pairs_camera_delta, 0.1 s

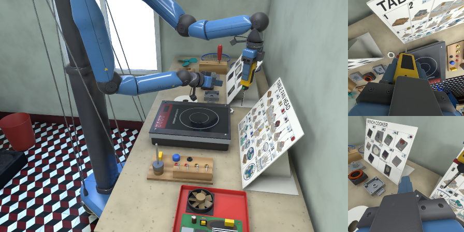R 222 -160 1286, 82 4 57, 55 25 -80, 0. L 321 -176 1141, -3 83 55, -64 41 -65, 46. Base. Camera 742, -3 -85 -53

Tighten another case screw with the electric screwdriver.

R: position x=-3 y=-3 z=+2 rotation rx=-0.2 ry=+0.1 rz=-0.1 | L: position x=-3 y=-4 z=+1 rotation rx=-0.2 ry=+0.1 rz=-0.2 grip=-12 | base forward=-26 left=+28 turn_left=-2.7
